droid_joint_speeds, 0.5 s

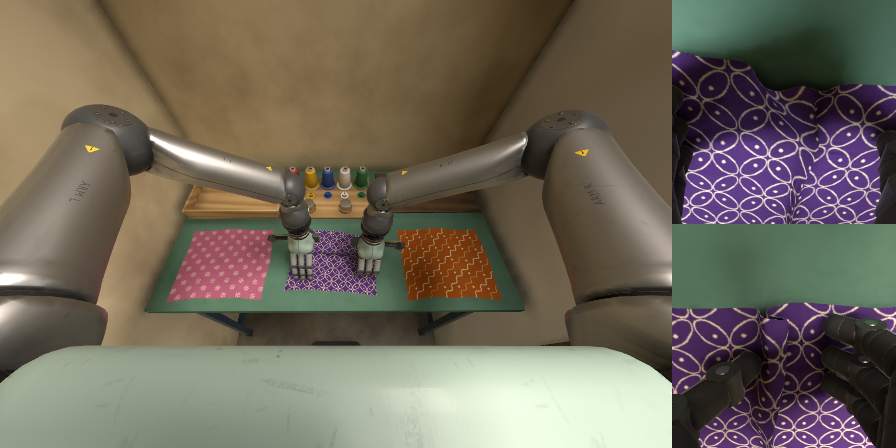R joints 91 21 -124 105 -56 -7 -6, 438 -100 817, -1 1 -100, -100 4 1, 40, tips 0 -25 142, 23 35 146, 0 33 146, -23 34 146. L joints 92 20 -126 102 -55 -5 -12, 456 102 817, 0 -1 -100, 100 -4 0, 126, tips 0 76 145, 23 -74 146, 0 -74 146, -23 -74 147. Torso joints 781. Base. Head 0 56. Camera 122 0 1498, 56 0 -83, 0 -100 0

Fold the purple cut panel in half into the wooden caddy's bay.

[0.00, 0.00, 0.00, 0.00, 0.00, 0.00, 0.00, 0.43, 0.000, -0.042, 0.006, 0.000, 0.029, 0.004, 0.000, 0.031, 0.003, 0.000, 0.030, 0.003, 0.00, 0.00, 0.00, 0.00, 0.00, 0.00, 0.00, 0.00, 0.000, 0.002, 0.000, 0.000, 0.000, 0.000, 0.000, 0.000, 0.000, 0.000, 0.000, 0.000, 0.000, 0.000, 0.000, 0.000, 0.00, 0.00]
